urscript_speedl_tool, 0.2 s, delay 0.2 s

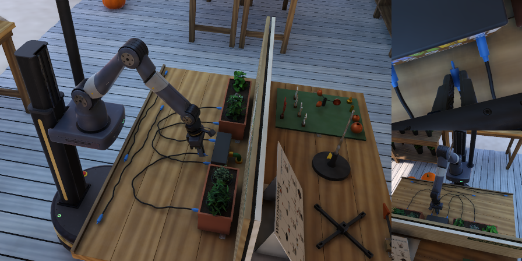R 64 1176 1157, 25 97 -5, -20 0 -98, 12. Base. Camera 1222, 2 67 74, 100 -3 0

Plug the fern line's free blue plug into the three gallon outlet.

speedl(in_tool([0.038, 0.027, 0.009, 0.00, 0.00, 0.00]), a=5)
rq_move(255)
set_base([0.000, 0.000, 0.00])
